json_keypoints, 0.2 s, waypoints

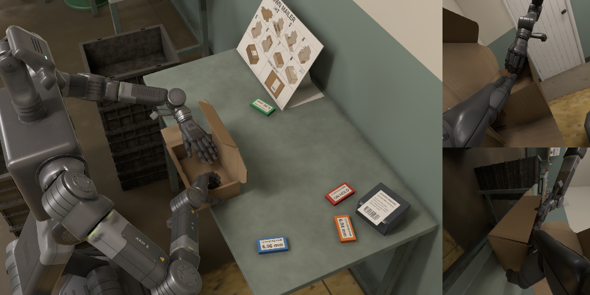R 427 -89 46, 73 -5 -68, 2 100 -6, 43, tips 15 20 124, 22 81 126, 4 74 126, -13 75 122, -28 77 109. L 426 114 8, -9 -42 -90, -19 90 -40, 28, tips 55 -104 75, 27 -144 96, 4 -150 106, -17 -144 98, -40 -123 85. Base. Camera 72 -1005 1415, 25 60 -76, 91 -41 -3
{"right": {"points": [338.9, -82.6, 127.1, 426.1, -120.5, 47.5, 427.3, -57.8, 43.7], "thumb": [15.1, 19.7, 124.1], "index": [21.5, 81.2, 125.9], "middle": [3.6, 73.8, 125.6], "ring": [-12.5, 74.8, 121.5], "little": [-27.7, 76.8, 109.4]}, "left": {"points": [436.7, 164.6, 116.9, 421.2, 136.1, -1.1, 430.5, 92.9, 17.9], "thumb": [55.3, -103.9, 74.6], "index": [26.9, -143.8, 96.4], "middle": [4.5, -150.1, 106.3], "ring": [-17.4, -144.4, 97.7], "little": [-39.7, -123.0, 85.2]}, "base": [0.0, 0.0, 0.000]}

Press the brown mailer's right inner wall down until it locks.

{"right": {"points": [338.7, -82.6, 127.2, 425.8, -117.9, 47.2, 426.8, -60.6, 43.7], "thumb": [15.1, 23.2, 124.1], "index": [21.9, 80.1, 126.1], "middle": [3.6, 68.3, 124.6], "ring": [-12.5, 70.3, 121.5], "little": [-27.7, 72.8, 109.4]}, "left": {"points": [436.0, 165.0, 101.6, 415.2, 135.5, -15.3, 425.0, 92.3, 3.8], "thumb": [56.2, -103.5, 75.0], "index": [26.9, -143.7, 96.5], "middle": [4.5, -153.2, 102.2], "ring": [-17.3, -144.6, 97.6], "little": [-39.6, -123.0, 85.2]}, "base": [-0.1, 0.1, 0.000]}
